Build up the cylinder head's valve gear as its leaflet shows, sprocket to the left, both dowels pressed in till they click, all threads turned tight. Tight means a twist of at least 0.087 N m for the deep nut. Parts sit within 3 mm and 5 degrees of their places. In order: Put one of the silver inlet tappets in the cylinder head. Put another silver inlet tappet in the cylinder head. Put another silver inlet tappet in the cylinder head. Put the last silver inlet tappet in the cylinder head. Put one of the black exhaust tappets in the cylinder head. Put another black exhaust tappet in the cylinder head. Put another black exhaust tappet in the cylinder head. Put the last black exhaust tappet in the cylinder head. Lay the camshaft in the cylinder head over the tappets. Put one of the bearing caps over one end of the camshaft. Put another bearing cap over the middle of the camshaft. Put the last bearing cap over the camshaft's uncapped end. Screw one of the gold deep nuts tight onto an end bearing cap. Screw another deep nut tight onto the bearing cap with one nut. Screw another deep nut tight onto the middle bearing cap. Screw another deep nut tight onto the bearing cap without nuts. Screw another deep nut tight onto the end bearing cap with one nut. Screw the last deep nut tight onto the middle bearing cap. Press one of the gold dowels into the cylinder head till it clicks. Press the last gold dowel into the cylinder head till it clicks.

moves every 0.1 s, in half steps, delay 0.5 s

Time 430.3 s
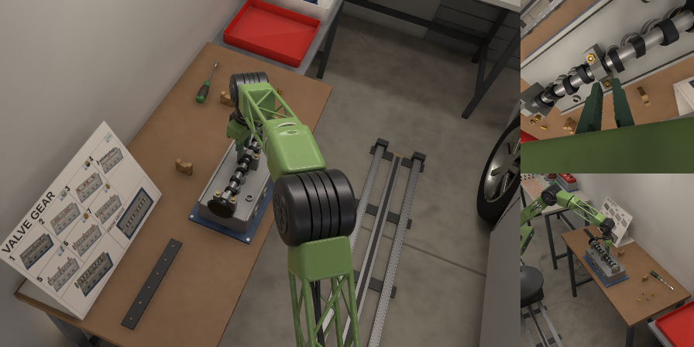C554 R513766467500600500453500412017e538668360

R500500500500420500500
R500502500500420500500
R500500500500420500500
R500500500500420500500
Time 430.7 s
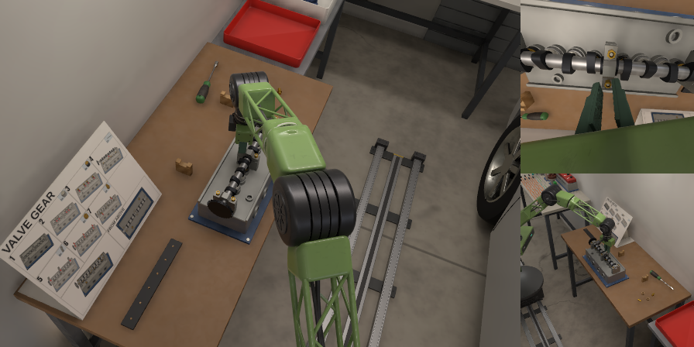C554 R513766467500600500511500401017e538668360

R500500500500420500500
R500500500500420500500
R500500500500420500500
R500500500500420500500
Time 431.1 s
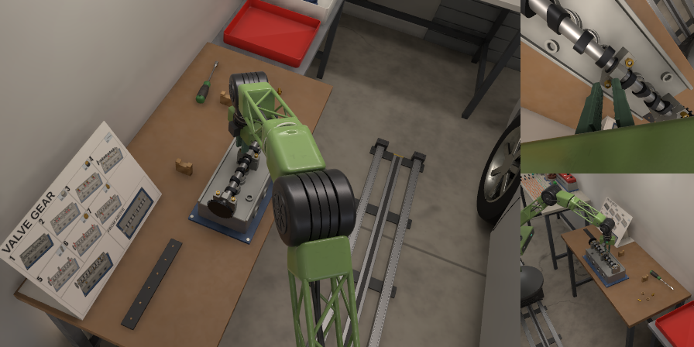C554 R513766467500600500566500425017e538668360

R500500500500420500500
R500500500500420500500
R500500500500420500500
R500500500500420500500
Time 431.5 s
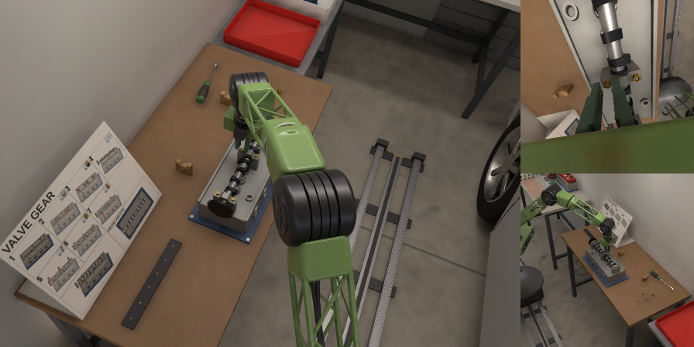C554 R513766467500600500597500476017e538667360

R500500500500420500500
R500500500500420500500
R500502500500420500500
R500502500500420500500
